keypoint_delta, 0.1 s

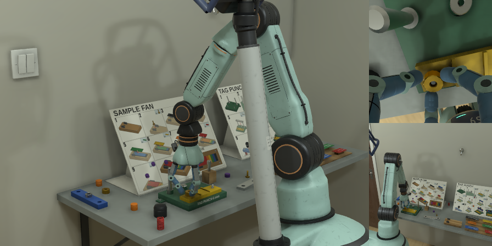R 9 632 1615, -1 100 0, 100 1 -2, 26, tips 0 -20 145, 21 11 147, -17 12 146. Base. Camera 685, 0 25 97, 100 0 0

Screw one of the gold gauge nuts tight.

R500496500501500476499500524t500498500i501500500m499500500 B500500500
